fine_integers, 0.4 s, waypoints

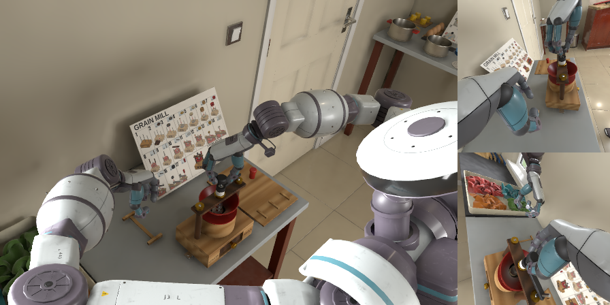R 597 -87 1051, 0 -1 -100, 74 67 0, 24, tips 22 36 153, 34 80 154, 9 80 154. L 678 131 1003, -27 -14 -95, -47 88 0, 14, tips 24 -34 133, 26 -83 135, 9 -54 93. Base. Camera -22 675 1992, 47 -59 -65, -72 -69 11
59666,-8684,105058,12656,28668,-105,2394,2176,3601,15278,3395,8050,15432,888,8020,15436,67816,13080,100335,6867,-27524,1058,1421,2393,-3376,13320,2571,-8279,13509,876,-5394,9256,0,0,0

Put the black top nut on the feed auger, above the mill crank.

59617,-8734,104428,12690,28737,-59,844,2280,5513,14778,3269,6982,15116,862,7121,15133,67856,13022,100390,6867,-27524,1050,1509,2385,-3370,13321,2536,-8308,13501,878,-5396,9267,0,10,-1
